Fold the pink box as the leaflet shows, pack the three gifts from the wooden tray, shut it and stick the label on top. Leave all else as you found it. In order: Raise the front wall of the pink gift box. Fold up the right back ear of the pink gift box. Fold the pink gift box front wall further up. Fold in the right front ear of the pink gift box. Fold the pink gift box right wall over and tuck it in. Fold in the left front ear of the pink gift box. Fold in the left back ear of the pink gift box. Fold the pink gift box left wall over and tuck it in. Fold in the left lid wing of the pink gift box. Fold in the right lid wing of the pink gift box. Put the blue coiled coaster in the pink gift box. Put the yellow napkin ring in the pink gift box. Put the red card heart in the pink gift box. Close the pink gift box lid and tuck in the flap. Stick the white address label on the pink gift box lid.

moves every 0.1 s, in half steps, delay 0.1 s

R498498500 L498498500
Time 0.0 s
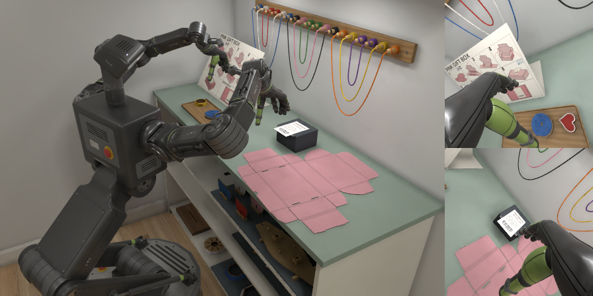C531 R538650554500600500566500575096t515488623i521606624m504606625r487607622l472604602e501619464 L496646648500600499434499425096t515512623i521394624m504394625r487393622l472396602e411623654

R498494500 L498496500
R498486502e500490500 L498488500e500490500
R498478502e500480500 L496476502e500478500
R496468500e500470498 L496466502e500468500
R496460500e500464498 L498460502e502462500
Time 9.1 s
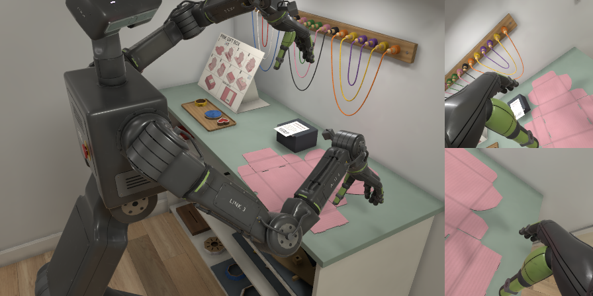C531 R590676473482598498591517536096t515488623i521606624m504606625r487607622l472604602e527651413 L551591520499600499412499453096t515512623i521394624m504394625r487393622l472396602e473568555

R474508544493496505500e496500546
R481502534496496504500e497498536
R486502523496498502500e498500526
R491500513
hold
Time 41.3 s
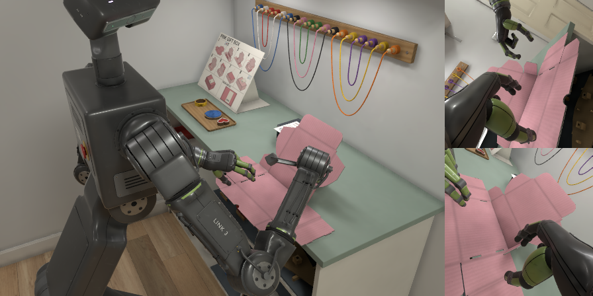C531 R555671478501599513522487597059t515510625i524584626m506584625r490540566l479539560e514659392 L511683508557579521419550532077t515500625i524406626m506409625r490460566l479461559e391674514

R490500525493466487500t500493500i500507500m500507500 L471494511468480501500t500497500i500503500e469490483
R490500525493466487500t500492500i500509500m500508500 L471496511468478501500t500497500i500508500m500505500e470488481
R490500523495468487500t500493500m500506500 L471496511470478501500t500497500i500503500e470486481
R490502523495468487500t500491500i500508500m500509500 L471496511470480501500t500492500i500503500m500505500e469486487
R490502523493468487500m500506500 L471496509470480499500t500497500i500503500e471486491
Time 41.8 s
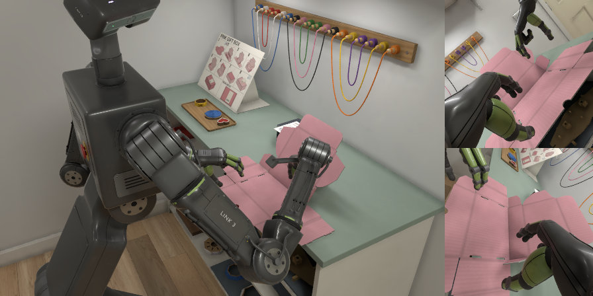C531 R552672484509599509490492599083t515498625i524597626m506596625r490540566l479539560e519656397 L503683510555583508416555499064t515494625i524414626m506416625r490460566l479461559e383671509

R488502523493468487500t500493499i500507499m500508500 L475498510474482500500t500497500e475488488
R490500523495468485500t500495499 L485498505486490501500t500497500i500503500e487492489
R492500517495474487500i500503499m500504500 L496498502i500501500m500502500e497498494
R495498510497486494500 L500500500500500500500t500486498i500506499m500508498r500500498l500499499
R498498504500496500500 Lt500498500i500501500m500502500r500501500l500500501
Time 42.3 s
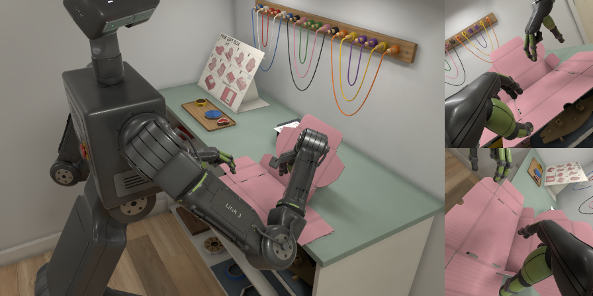C531 R550673490519598508461500592096t515488623i524604625m506606626r490540566l479539560e524653404 L498682512554584499418553479054t515488625i523417626m506420626r490460566l479461559e378668507

R498498500 Lt500502500i500501500m500498500r500500501l500500501
L498498500
hold
Lm500499500
R500498500
hold
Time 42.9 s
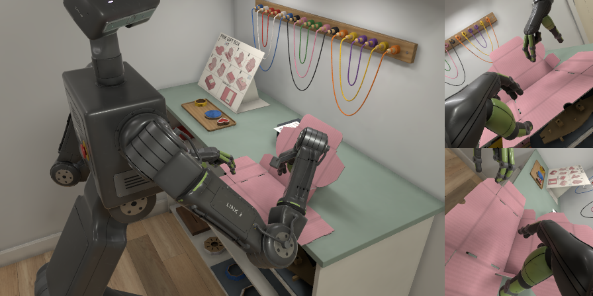C531 R550673490519598508459500591096t515488623i524606624m506606626r490540566l479539560e524653404 L498682512554584499418553479052t515486625i524419626m506420625r490460566l478461560e378669507

hold
R498534498 L503530488501500494500
R498570498 L506562476503500488500
R498584498 L507574471503498486500
R498578498500498498500 L511568473503498486500
R498562500 L521540490
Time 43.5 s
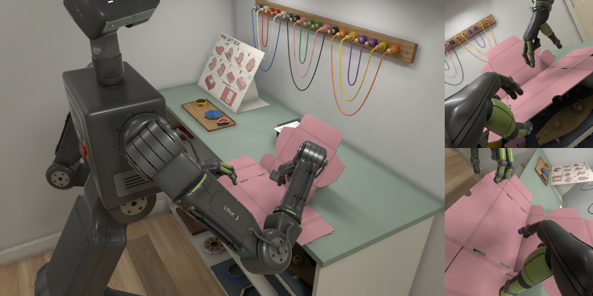C531 R550685490519598508459500591096t515488623i524606624m506606626r490540566l479539560e520657403 L500693508560580501422559479052t515486625i524419626m506420625r490460566l478461560e377667499

R498546502 L531512511
R500534502 L536498521
R500528502 L534496521
R498528498 L521482512498500504500
L510470505497500510500
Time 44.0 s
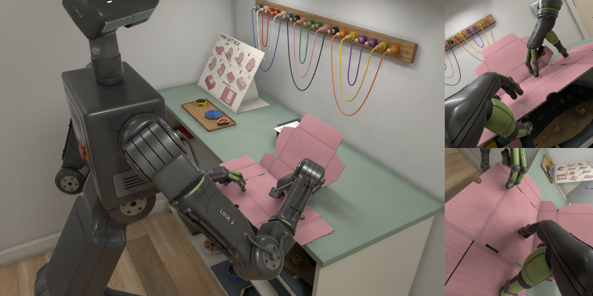C531 R550695490519597511458498591096t515487623i524606624m507606625r490540566l479539560e517659402 L508698509563578502424562480052t515486625i524419626m506420625r490460566l478461560e385671500

R500526498 L510462505496500518500
Rt502501501m500502501 L513458507494500520500e530516539
L521454510494502520500e548520563
Rt503501501 L531452515496502520500t500495500e567520577
Rm501502501 L540456522497500514500t500493500e575512581
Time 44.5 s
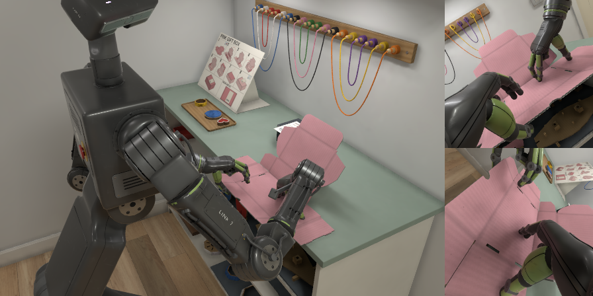C531 R550695490520597512459497591096t514487623i523606624m505606625r490540566l479539560e517660402 L511688511549587498415547478057t515491625i524419626m506420625r490460566l478461560e396676513

Ri502500500 L548466527t500492500e568506565
Rt502502501 L552480529500500498500t500491499e556504541
L552494527501500492500t500490499e542502522
Rm502503501 L548508527503500490500t500489499
Rm503503501 L542518522503500490500t500490500
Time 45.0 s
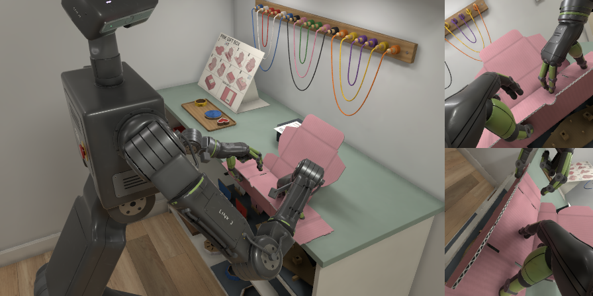C531 R550695491520597511459498591096t515488623i523606624m505606625r490540566l479539560e517660402 L521682517548588498414546477055t515490624i524419626m506420625r490460566l478461560e407677524

Ri503500500 L527516515t500491500
L511508507t500494500i500498500m500497500
Rm503503500 L498500500500500504500
L491494493497500508500t500498500i500495500m500495500
Rm504503500 L489492491497500510500t500499500
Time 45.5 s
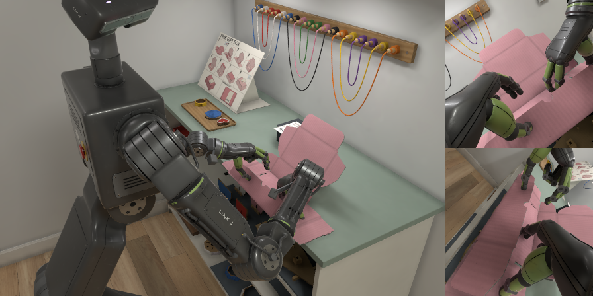C531 R550695491520597512459498591096t515488623i524606624m505606626r490540566l479539560e516660402 L525683519549587498415547478054t515487624i524418626m506417625r490460566l478461560e410677525

L491492491497500512500t500502500i500496500m500496500
L493496491500502516500t501504500i500497500m500496500
L493500491502504518500t501505500i500496500m500496500
L497506490504506520500t501506500i500496500m500496500
L499508488506508523500t500507500i500496500m500496500
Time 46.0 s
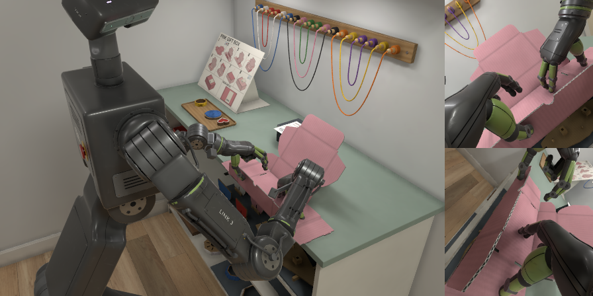C531 R551695491520597511460498591096t515488623i524606624m506606625r490540566l479539560e516660402 L522682516538592497409537479066t515493624i524412626m506412625r490460566l478461560e414677526

L499510490508508525500t500508500i500496500m500496500e544492526
Rt501501500 L499510490508508525500t500508500i500495500m500495500e547488539
Ri501501500 L501510492506508525500t500505500i500495500m500496500e546488528
L501510492506508525500t500504500i500494500m500494500e545490514
L501508492506508525500t500501500m500496500e548486519
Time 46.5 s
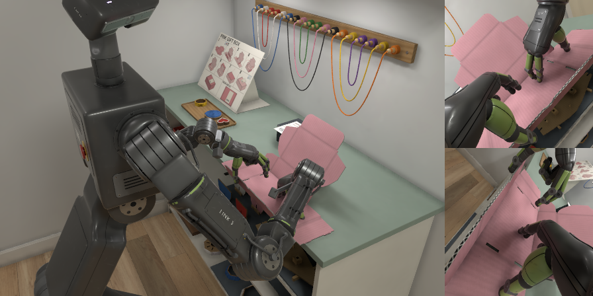C531 R551695491520597511460498591096t516487623i524606624m506606625r490540566l479539560e517660402 L521685513516599501402516487084t515504624i524405626m506405625r490460566l478461560e425675532

L501506492508506527500t500503500i500496500m500495500e554480527
Ri500499500 L502508496509504529500e562474528
L502508496511504531500t500504499i500496499m500495500e566470524
L502506498513504531500e566468520
L502506498513504531500t500504499i500496499m500496500e565464516
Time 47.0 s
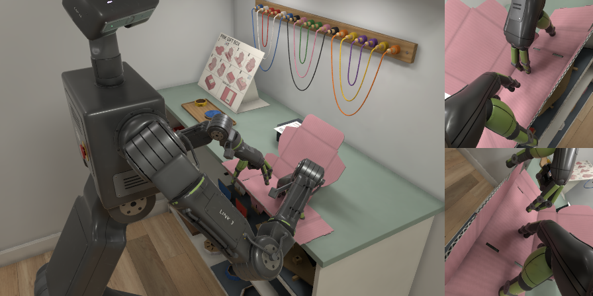C531 R551695491520597511460498591096t516487623i524607624m506606625r490540566l479539560e517660402 L520687511490599508401491493095t515508624i524398625m507398625r490460566l478461560e440669538

L502508498511502531500m500497500e559464514
Ri500498501 L502510500510502527500e549468511
Rt500502500 L502522500505502515500e525478514
Rt500503500 L500532500502500504500e504488518
Rt500504501m504503500 L498526502e497496514
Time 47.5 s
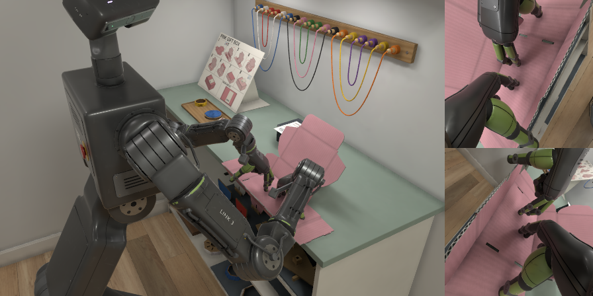C531 R551695491520597511460498591096t516487622i524607624m506606625r490540566l479539560e517660402 L520690511467593518406467493096t515512623i524395624m507394625r490460566l478461560e454660543

Rt501504501i500497501 L495524506
Ri500497501 Li502497499
Li502496499
Rm504501500
Ri501496501 Li503495498
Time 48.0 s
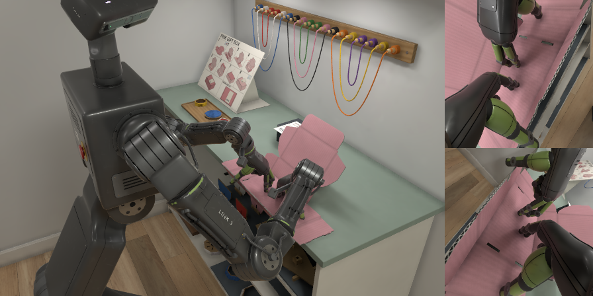C531 R550695490521597511460498591096t514488622i523607624m507608625r490540566l479539560e517660402 L520691511470594518404471494096t515513623i522397625m506394625r490460566l478461560e453659545

Rt502504501m503500501
Rm503499501 Li504494498
Rt503504501 Lt500499500
Ri501494502 Li504493497m500498500
Ri501493502m503498501 Lt500499500i504493497
Ri501491503 Li504493497
Ri501490503 Li504492497
Ri501488503m503498501 Li504491497
